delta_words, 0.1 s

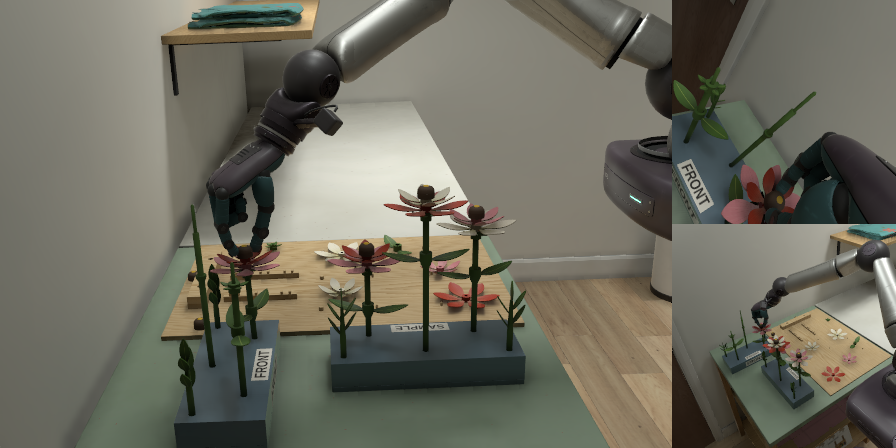R -136 354 930, -2 100 -2, -88 -3 -47, 7, tips 15 32 125, 15 62 126, 6 45 64, -10 42 57, -22 41 52. Base. Camera 532, -1 33 94, 100 4 0

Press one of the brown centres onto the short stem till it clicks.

R right 0 close 7t500507498i501492498m500499500r500500500l500500500
